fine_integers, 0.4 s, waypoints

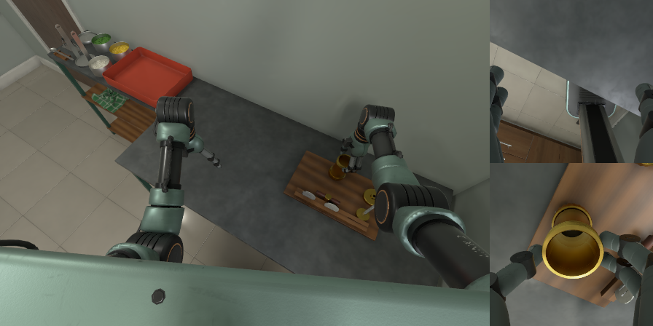R 593 -328 116, -1 0 -100, -99 -13 1, 52, tips 0 -35 145, 12 35 146, -12 35 146. L 479 195 218, 0 0 -100, 0 -100 0, 126, tips 0 75 145, 12 -74 147, -12 -74 147. Base. Camera 121 5 862, 50 4 -87, 8 -100 0
59346,-32762,11586,23566,-20753,-100,5213,0,-3456,14497,1152,3474,14641,-1152,3458,14630,47938,19494,21781,-31415,-4,36,12610,0,7514,14545,1151,-7408,14653,-1152,-7408,14653,0,0,0

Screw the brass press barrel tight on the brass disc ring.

59346,-32762,11586,26134,-17428,-87,5876,0,-3845,14511,1151,3779,14652,-1152,3763,14644,47986,19436,21758,-31416,-4,16,12610,0,7515,14544,1151,-7410,14652,-1151,-7410,14652,-26,-43,-1
